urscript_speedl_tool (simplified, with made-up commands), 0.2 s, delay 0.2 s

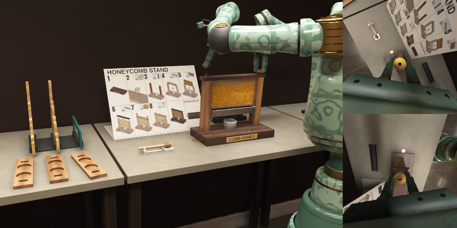R 394 221 1501, 0 100 0, 66 0 -75, 30. L 150 185 1397, -33 94 9, 26 0 97, 31. Base. Camera 509, 1 28 96, 100 -2 0

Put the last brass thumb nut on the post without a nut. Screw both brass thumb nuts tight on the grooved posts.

right: speedl(in_tool([0.000, 0.000, 0.000, 0.00, 0.00, 0.00]), a=5)
right: rq_move(200)
left: speedl(in_tool([-0.008, 0.003, 0.019, 0.00, 0.00, 0.00]), a=5)
left: rq_move(206)
set_base([0.000, 0.000, 0.00])
